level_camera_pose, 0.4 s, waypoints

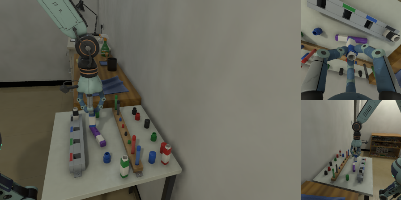R -190 375 585, 2 100 0, -22 0 97, 19, tips 0 -15 145, 17 8 146, -17 9 146. Base. Camera 519, 5 46 89, 99 -11 0
R452594396502600500478500597019t500500500i500500500m500500500 B500500500

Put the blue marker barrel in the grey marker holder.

R435599399500600500465500594005t500520488i469485479m532484478
